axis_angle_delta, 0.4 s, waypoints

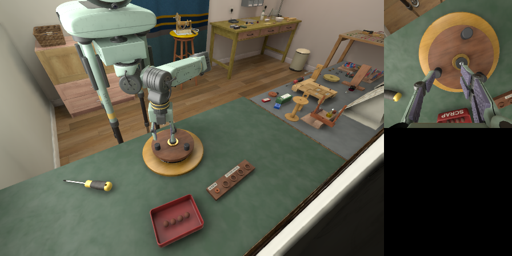R 605 -21 120, -1 -1 -100, 47 88 -1, 56. Base. Camera 1083 -218 619, -61 43 -67, 56 83 2

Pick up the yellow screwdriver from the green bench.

position: 0.1 -5.3 0.1; rotation: -0.01 0.06 1.00 45.7; gripper: 6.0
base: 0.0 0.0 0.0
